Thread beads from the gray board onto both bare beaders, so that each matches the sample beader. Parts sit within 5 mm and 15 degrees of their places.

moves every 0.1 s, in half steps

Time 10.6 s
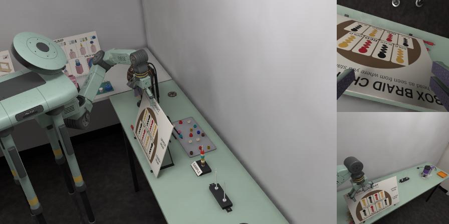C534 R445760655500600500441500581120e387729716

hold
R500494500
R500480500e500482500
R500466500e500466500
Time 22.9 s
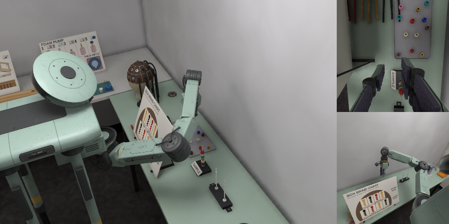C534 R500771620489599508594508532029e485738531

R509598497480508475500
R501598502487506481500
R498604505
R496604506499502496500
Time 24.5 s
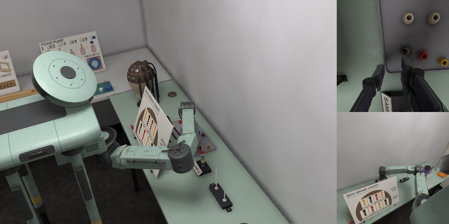C534 R500816621500600500596500528029e489753531

R505498519500522500500
R509498531500528500500
R511498536500528500500
R510500533500524500500
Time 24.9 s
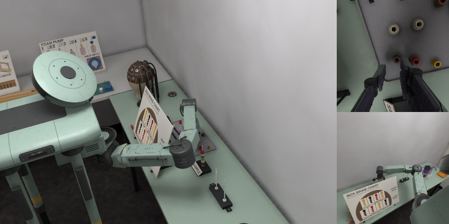C534 R502816628500600500600500509025e491752537

R508500522500518500500
R504498511
R501498504
hold
hold
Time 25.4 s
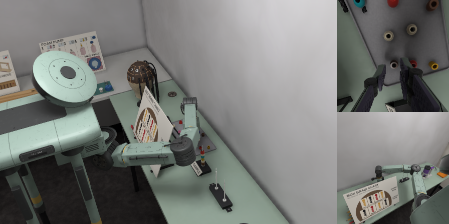C534 R503815630500600500600500503025e492752540

R502514499
R503526501
R503532501
R500528500
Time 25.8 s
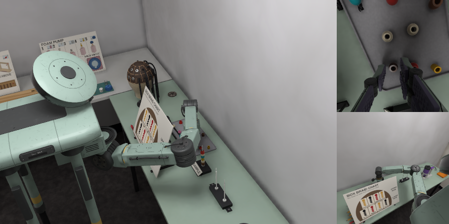C534 R503820630500600500600500503025e492754540

R500520500
R500510500
R500504500
hold
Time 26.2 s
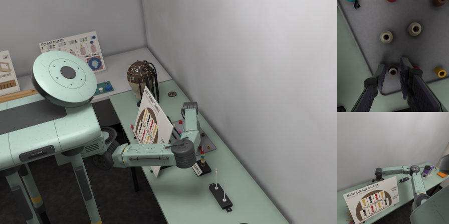C534 R503823630500600500600500503025e492756540

R500500500500500500475
hold
R500500500
hold
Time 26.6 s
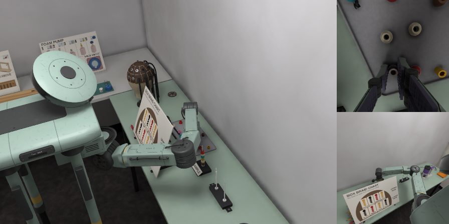C534 R503823630500600500600500503016e492756540

hold
hold
R500488500
R501468497
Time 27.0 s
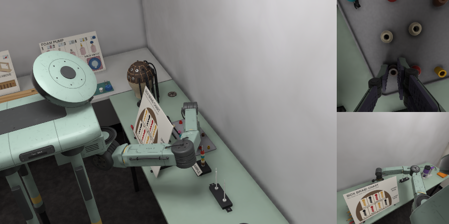C534 R503822630500600500600500503015e492755540

R504440492
R506412481500496500500
R510398469500494500500
R514392456500494500500
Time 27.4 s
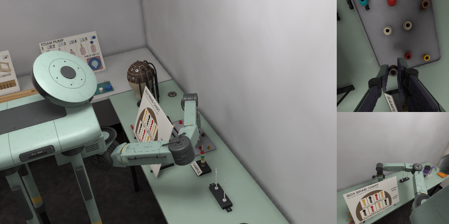C534 R504805626500600500600500505015e490747537

R517400447
R519410435498496501500
R524422421498494501500
R528436409498494501500
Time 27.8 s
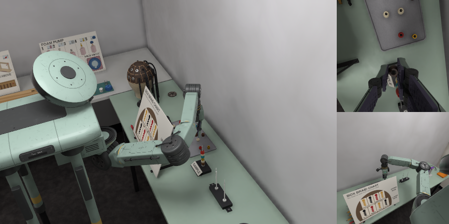C534 R508786613500600500600499509015e484739527

R531456399499494503500
R533472394498494501500
R534488389500494500500
R534500389500496500500e454504434
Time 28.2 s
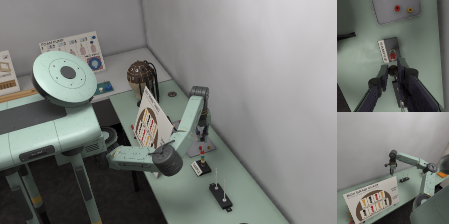C534 R515779591500600501599500513015e476740512

R533510387498496501500e449494438
R533512387498494501500e451500443
R533512394499494498500
R531512399500496500500
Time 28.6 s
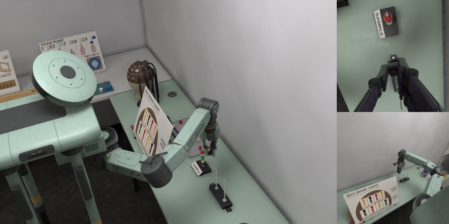C534 R522781568500600501599500517015e466741500

R526508414498496501500e470506471
R517506438498496501500e472484483
R511504466497496499500e478476491
hold
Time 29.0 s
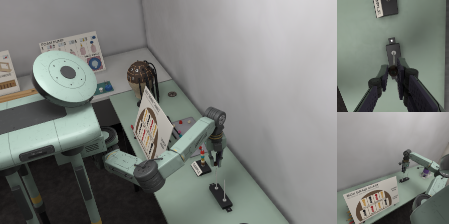C534 R526783554499600500598501520015e460740495

R501500497
hold
hold
R500508500
R502518499
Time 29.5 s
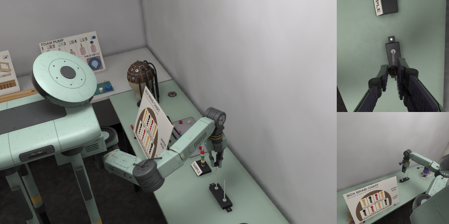C534 R526783554500600500598500520015e460740495

R501528497
R500532500
R498542501
R500550500
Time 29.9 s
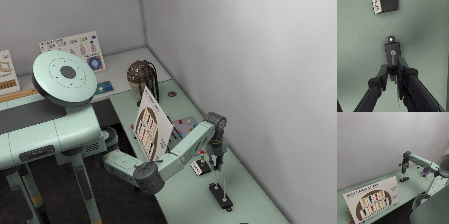C534 R526790554500600500598500520015e460743494

R500560500
R500568500
R500568500
R500564500
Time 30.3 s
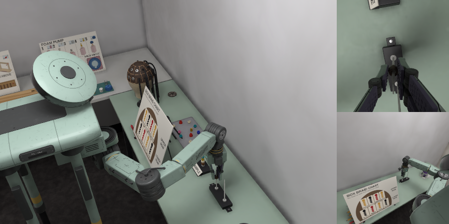C534 R526803554500600500598501520015e460749493

R498548501
R500532500
R500516500
hold
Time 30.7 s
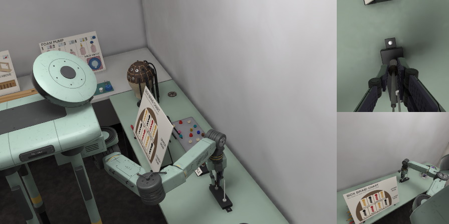C534 R526811554500600500598500520015e460753492

hold
hold
R500500500500500500514
hold
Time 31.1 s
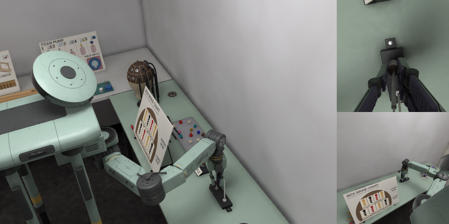C534 R526811554500600500598500520019e460753492

hold
hold
hold
hold
R500488500
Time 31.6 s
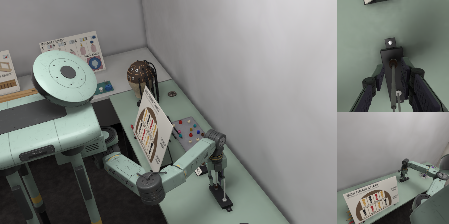C534 R526811554500600500598500520029e460753492

R500468500
R500440500
R500414500
R501396502
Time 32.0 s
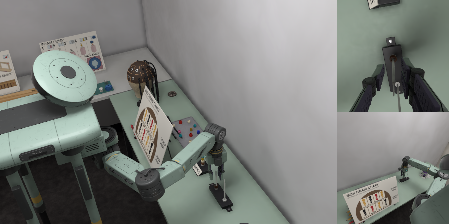C534 R526800554500600500598500520029e460747493

R500390506
R496410529
R489440568
R483474598
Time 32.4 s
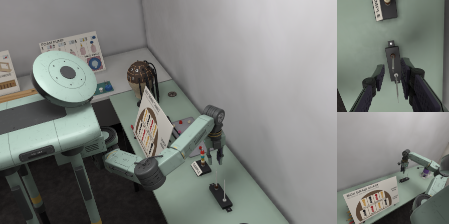C534 R525781560500600500598500520029e462738498

R482490611
R481500609
R481502609
R481504609
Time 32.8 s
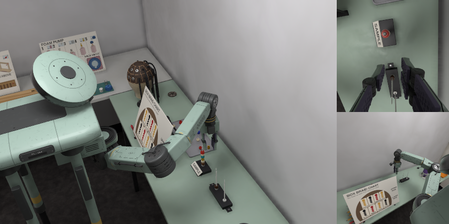C534 R521780583500600499598500520029e471734510

R483506609
R482514607
R482522607
R482532607
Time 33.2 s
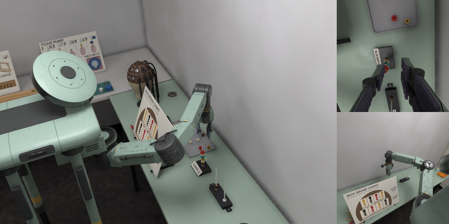C534 R517783606500600499598501520029e480733525

R483540604
R483548598
R484556595
R484564589
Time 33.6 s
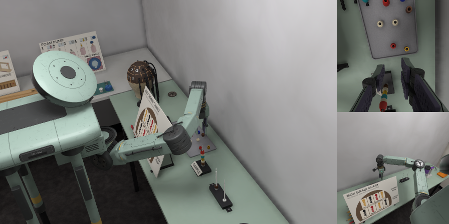C534 R514792627499600499598501520029e488736541

R485572587
R487574575
R488576566
R493568550
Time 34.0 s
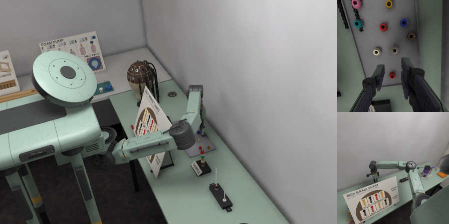C534 R511808644499600499598501520029e492743556

R495552527
R497532510
hold
hold
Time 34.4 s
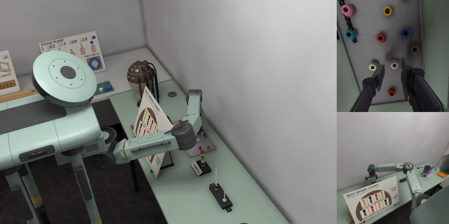C534 R510816647500600500598500520029e493747559

hold
hold
R503512501
R504526500
R504532500
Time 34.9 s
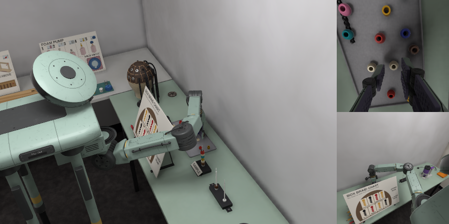C534 R510818647500600500598500520029e494748559

R502528499
R500520500
R500512500
hold
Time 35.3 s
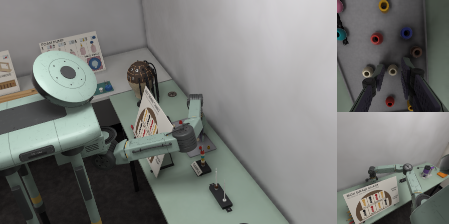C534 R511823647500600500598500520029e494751559

hold
R500500500500500500471
hold
hold
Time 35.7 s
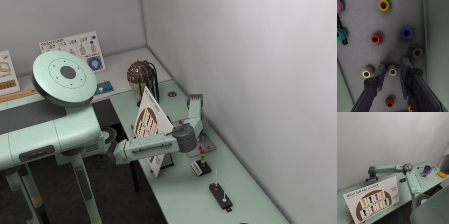C534 R511823647500600500598500520023e494751559

hold
hold
hold
R500496500
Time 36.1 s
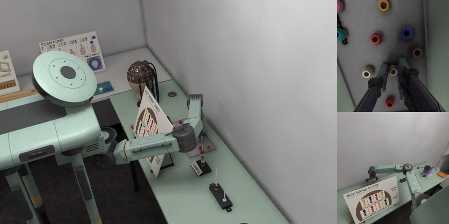C534 R511823647500600500598500520016e494751559

R499480498
R502458493
R509434473
R518420451
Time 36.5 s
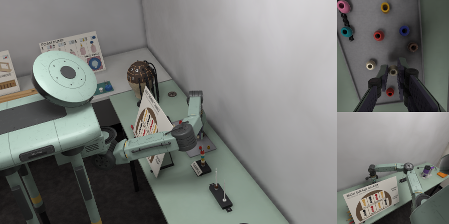C534 R511815645500600500598500520016e493747557

R527420428
R529426419
R531432416
R529434417
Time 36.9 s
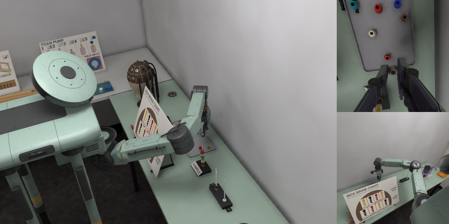C534 R517799629500600500598500520016e489739543

R529434412
R528438409
R526446403
R523454400
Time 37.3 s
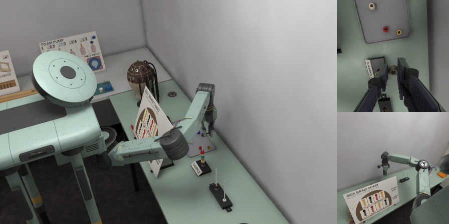C534 R523786610500600500598500520016e483734530

R519464395
R513472391
R509484388
R508492388
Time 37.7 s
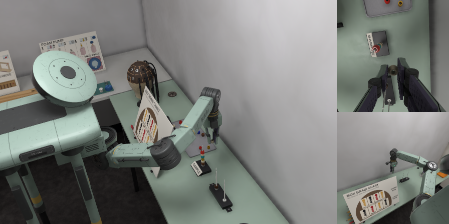C534 R526780588500600500598500520016e474733515

R503502388
R499508389
R497512394
R499514404
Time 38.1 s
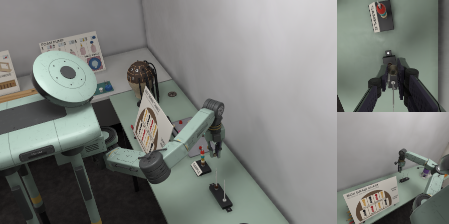C534 R526781565500600500598500520016e464737501

R499510428
R499506451
R498502477
hold
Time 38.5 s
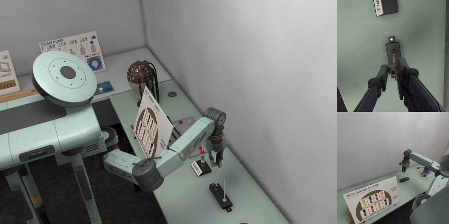C534 R526783553500600500598500520016e459739495

hold
hold
hold
R503510501
R504520500
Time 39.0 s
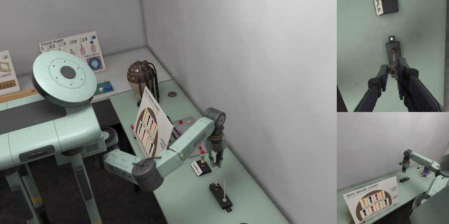C534 R526783553500600500598500520016e459739495

R504528500
R502532499
R500542500
R498550501
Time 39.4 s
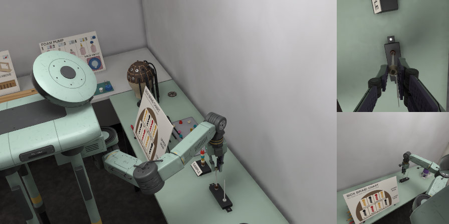C534 R526790553500600500598500520016e460742494

R500560500
R500566500
R500568500
R500564500
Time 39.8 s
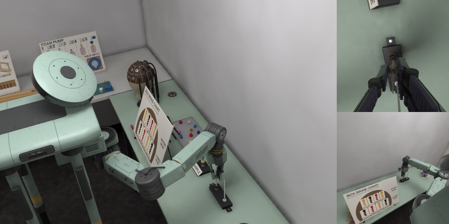C534 R526803553500600500598500520016e460748493

R500550500
R498534501
R498514501
R500504500
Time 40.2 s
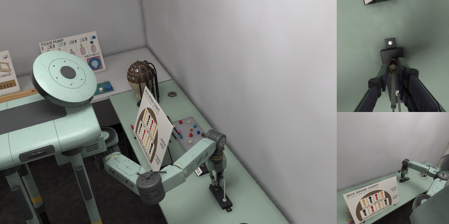C534 R526811554500600500598500520016e460752492

hold
hold
R500500500500500500513
hold
hold
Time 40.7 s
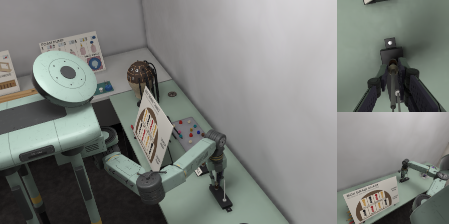C534 R526811554500600500598500520020e460752492

hold
hold
hold
R500496500
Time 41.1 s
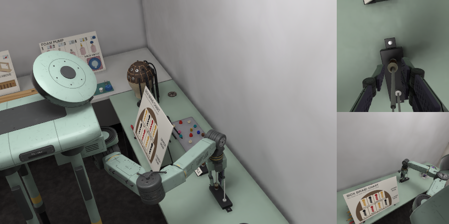C534 R526811554500600500598500520029e460752492

R500480500
R500456500
R500426500
R500402500
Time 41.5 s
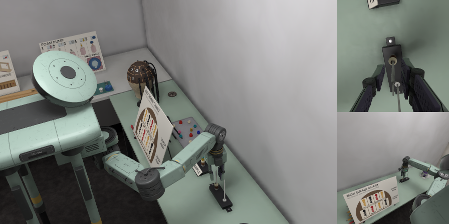C534 R526800553500600500598500520029e460748493

R502390506
R503400518
R508444555500502500500
R512488589
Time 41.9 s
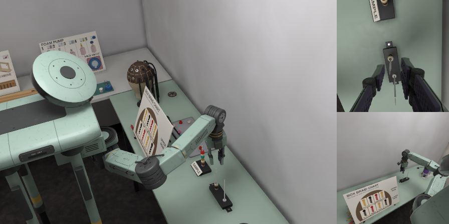C534 R527783561500600500598500519029e462738498

R514520608501502502500
R514530612500504500500
R513534608500504500500
R511536609
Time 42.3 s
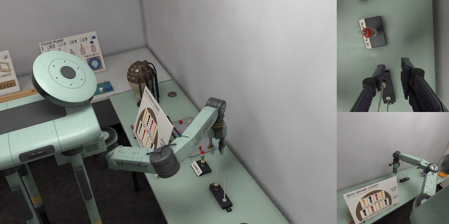C534 R530789584499600499599501517029e474738511

R507536606502502499500
R502540608502504499500
R495542606
R490544604499504498500
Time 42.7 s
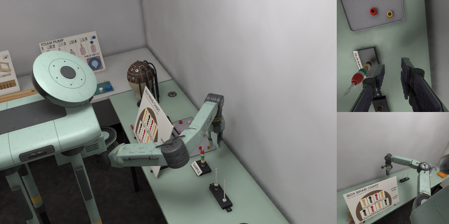C534 R530798606499600500599501515029e484741526

R483546602
R475550599502502499500
R473556587502502499500
R475558569502504499500
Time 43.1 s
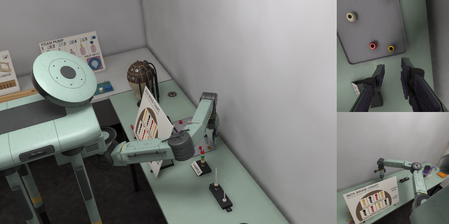C534 R525808625499600499599501513029e490745541

R481552546
R491538522
R498522507
hold
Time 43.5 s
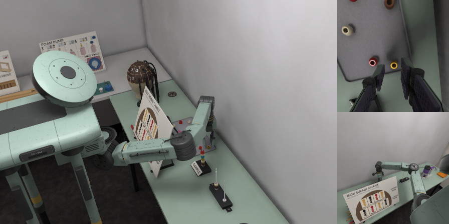C534 R523816630499600500599501512029e492749545

hold
hold
R500510500
R502522499
R502528499
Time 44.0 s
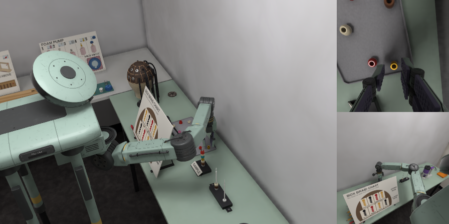C534 R523818630500600500599500512029e492751545

R502524499
R500516500
R500510500
hold
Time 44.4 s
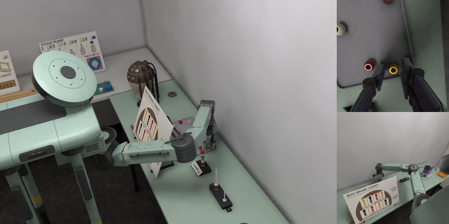C534 R524821630499600500599501512029e493752545

hold
R500500500499502498471
hold
R500500500500500500500
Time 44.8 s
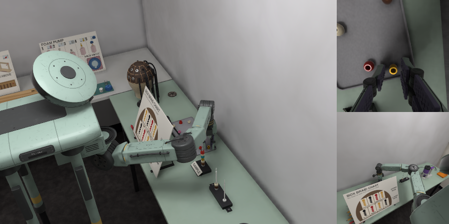C534 R524822630500600500599500511025e493752545

hold
hold
hold
hold
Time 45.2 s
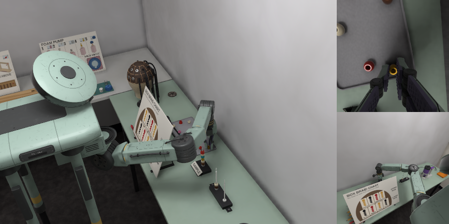C534 R524822630500600500599500511011e493752545

hold
R500496500
R500478500
R502456493
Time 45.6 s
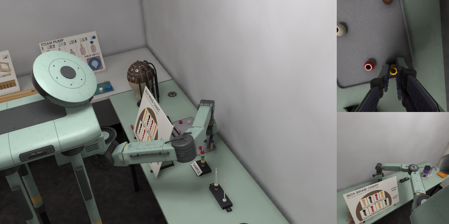C534 R524820630500600500599500511011e493752545

R508436469
R514426441
R521428420
R522436411
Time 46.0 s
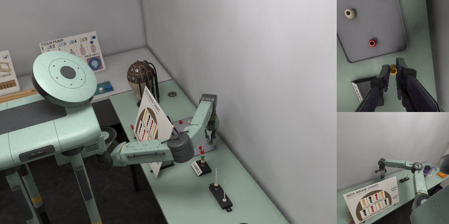C534 R526806619500600501599499511011e489744536

R520444405
R517446402
R512450400
R508454397
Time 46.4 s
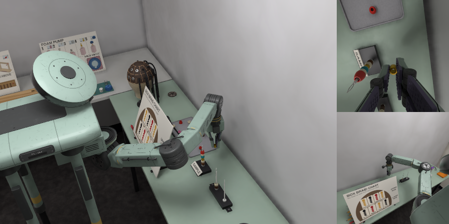C534 R530794599500600501599500511011e482740522

R503458394
R496462393
R492468392
R489472389
